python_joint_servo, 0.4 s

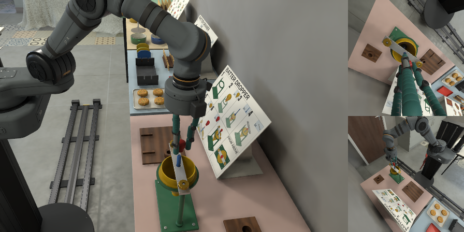R joints -4 37 35 80 -22 77 46, 565 -221 1026, -1 0 -100, -98 18 1, 30. Torso joints 798. Base. Camera 426 -753 1541, 17 78 -60, 98 -18 5
arm.servo_j([-0.069, 0.652, 0.614, 1.399, -0.382, 1.335, 0.797])
arm.gripper.move(0.030)
torso.move(0.798)
base.move(0.000, 0.000, 0.000)

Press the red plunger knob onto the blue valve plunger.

arm.servo_j([-0.074, 0.661, 0.626, 1.409, -0.372, 1.308, 0.804])
arm.gripper.move(0.000)
